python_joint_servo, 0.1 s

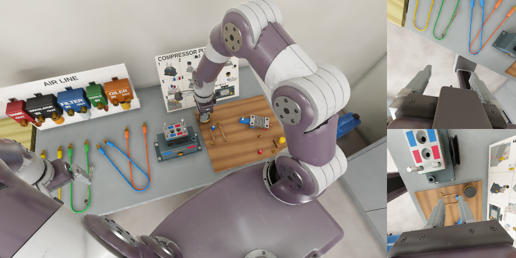R joints -2 33 33 94 0 21 108, 434 -175 187, -1 0 -100, 96 -26 -1, 33. L joints 24 15 14 120 0 31 -24, 352 316 321, 0 0 -100, 0 -100 0, 94. Torso joints 861. Base. Camera 63 97 906, 41 -25 -88, -52 -85 0
right.servo_j([-0.038, 0.573, 0.569, 1.636, -0.004, 0.369, 1.880])
right.gripper.move(0.033)
left.servo_j([0.413, 0.256, 0.252, 2.092, 0.003, 0.542, -0.415])
left.gripper.move(0.094)
torso.move(0.861)
base.move(0.000, 0.000, 0.000)

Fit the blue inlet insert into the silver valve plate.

right.servo_j([0.052, 0.710, 0.532, 1.618, -0.008, 0.288, 1.794])
left.servo_j([0.412, 0.244, 0.272, 2.080, 0.001, 0.546, -0.413])
